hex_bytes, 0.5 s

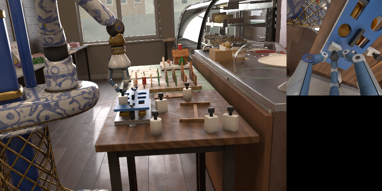R -110 275 1085, 1 100 0, 100 -1 -2, 16, tips 0 -16 146, 14 8 147, -14 8 146. Base. Camera 411, -2 27 96, 100 7 0

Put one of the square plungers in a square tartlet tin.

7FD8028EB800800800FDB800800800800800800800800800800800800
